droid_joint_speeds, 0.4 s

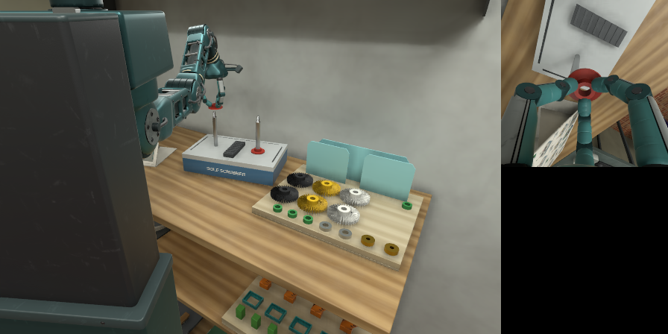R joints 1 78 50 -12 -90 -165, 714 -29 1059, -1 0 -100, -94 34 0, 21, tips 0 -19 151, 17 10 151, -16 9 151. Torso joints 557. Base. Camera -393 -259 1366, 89 8 -45, 9 -100 0

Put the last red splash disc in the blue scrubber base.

[-0.02, 0.13, -0.38, 0.02, 0.23, 0.05, 0.96, 0.000, 0.000, 0.000, 0.000, 0.000, 0.000, 0.000, 0.000, 0.000, 0.000, 0.000, 0.000, 0.000]
